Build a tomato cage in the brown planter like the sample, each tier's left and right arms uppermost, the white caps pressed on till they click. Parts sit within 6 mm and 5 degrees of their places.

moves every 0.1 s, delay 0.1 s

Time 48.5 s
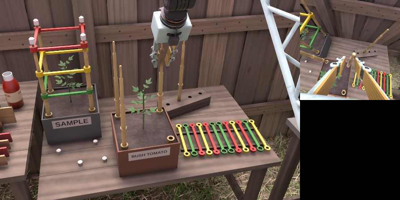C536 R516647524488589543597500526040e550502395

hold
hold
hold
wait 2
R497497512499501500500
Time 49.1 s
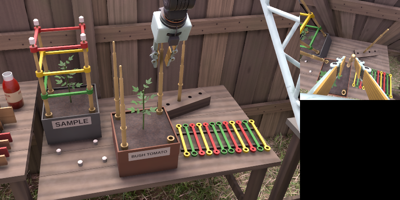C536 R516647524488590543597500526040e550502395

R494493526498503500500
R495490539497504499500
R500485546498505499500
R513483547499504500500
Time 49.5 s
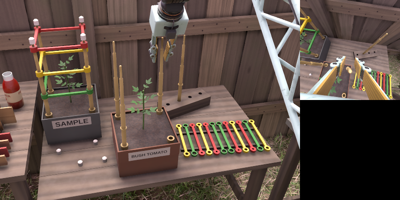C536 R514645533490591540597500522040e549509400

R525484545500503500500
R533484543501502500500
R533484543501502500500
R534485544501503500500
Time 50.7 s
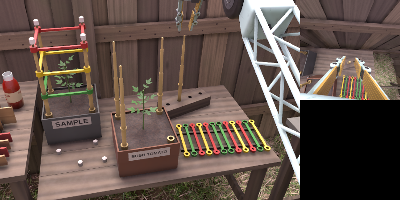C536 R543630576495593536599500513040e562551428

hold
R500511501
R500525501
R500539501
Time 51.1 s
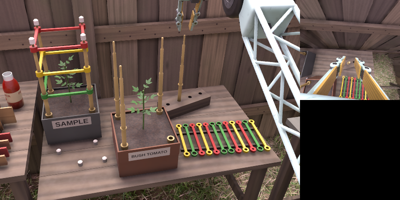C536 R543631576496593537599500513040e562550428

R500544500
R500546500
R500547500
R500543500
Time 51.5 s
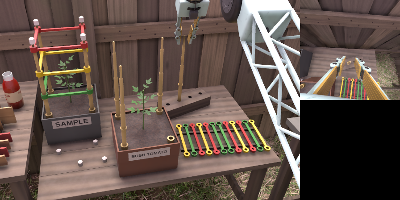C536 R543649577496593537599500513040e562554429

R500537500
R500527499
R500518500
R500509500
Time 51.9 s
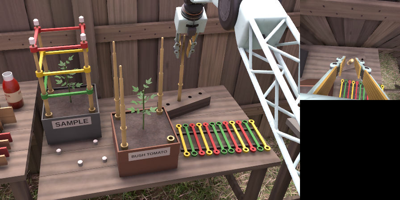C536 R543666576496593537599500513040e562560431

hold
hold
hold
R500500500500500501460
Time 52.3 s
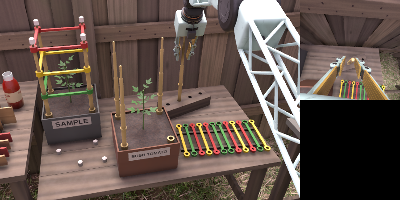C536 R543667576496593537599500513040e562560431

hold
R501500500500500500500
hold
R500500500
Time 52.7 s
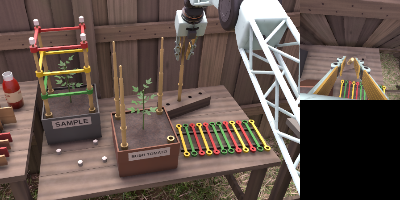C536 R544667576495593537599500513029e562560431

hold
hold
hold
R500498500
R500486500
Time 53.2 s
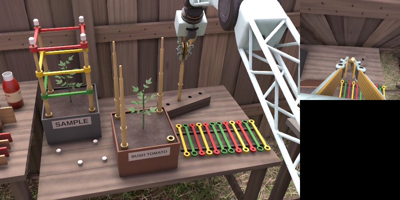C536 R543667576495593537599500513011e562560431

R500473500
R500460499
R500458498
R499465488
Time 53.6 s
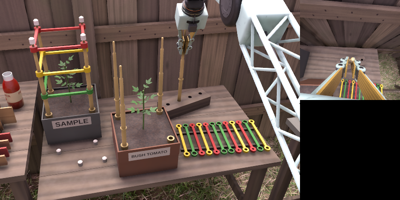C536 R543655576495593538599500513011e562553429

R498474477500499500500
R496481464500498500500
R495484454499498500500
R495485449498498500500
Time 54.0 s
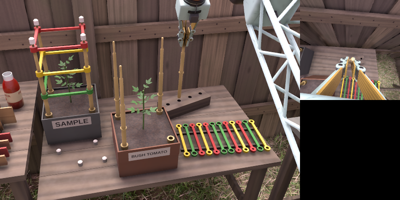C536 R542645568494592539599500514011e562537421

R495483447496498499500
R494482446496498499500
R494482446496498499500
R495483446496497499500
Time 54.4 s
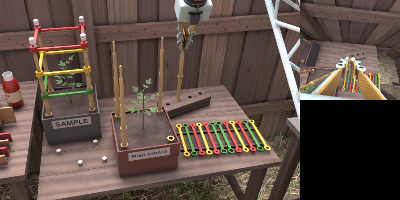C536 R539638546493591540599500517011e561512405

R494483446496497500500
R493484446496498500500
R494484445497498499500
R494484446497497499500
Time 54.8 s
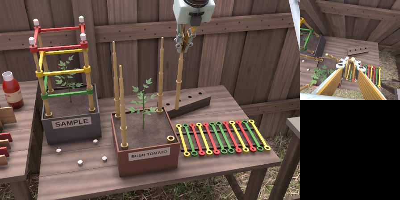C536 R535631523492591540598500520011e561494389

R493485446
R491487446496498500500
R490488446496497500500
R491490450
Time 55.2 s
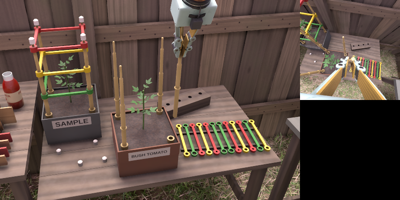C536 R531624499491591539597500523011e560480371

R492491456497498499500
R494494467497498499500
R496496478
R497498489
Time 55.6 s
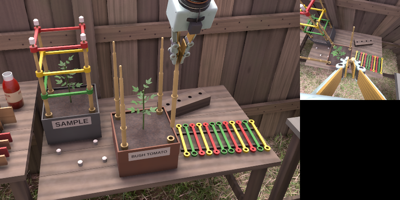C536 R527620479490592538597499526011e560470356

hold
hold
hold
R500504500
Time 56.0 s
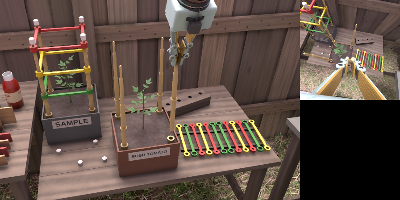C536 R526620478490593536596500526011e560470356

R500509500501500500500
R500514500
R500516500
R500515500
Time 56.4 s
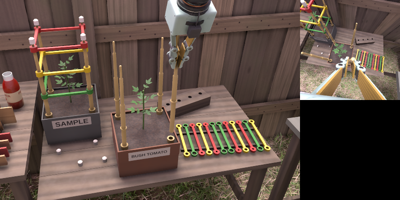C536 R526623478490592537596500526011e559471358

R500513500
R500509499
R500508500
R500506500
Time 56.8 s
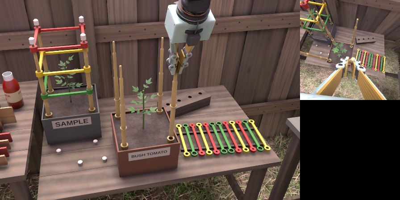C536 R526629478490592537596500526011e558473361

R500505500
R500504500
R500504500
R500506500
